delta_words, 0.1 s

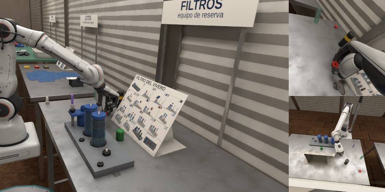R -196 483 1174, 0 100 1, 47 -1 88, 25, tips 22 43 176, 34 89 178, 9 89 177, -14 57 87, -30 57 78. Base. Camera 507, 3 29 96, 100 -9 0

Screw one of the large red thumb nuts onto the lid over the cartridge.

R right 1 up 7 close 15t501510498i499494499m500496499r500501497l500501498 B500500500
